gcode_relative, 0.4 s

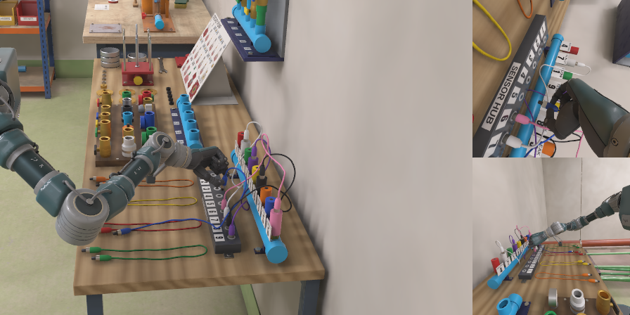R 655 -86 97, 76 -40 -52, 47 88 0, 1, tips 18 35 106, 18 58 109, 6 45 62, -10 43 56, -22 41 51. Base. Camera 369 -1564 915, 18 88 -44, 98 -18 5

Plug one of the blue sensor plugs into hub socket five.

G91 G1 X-0.2 Y0.6 Z-23.1 A0.4 B-0.4 C0.1 S0.0
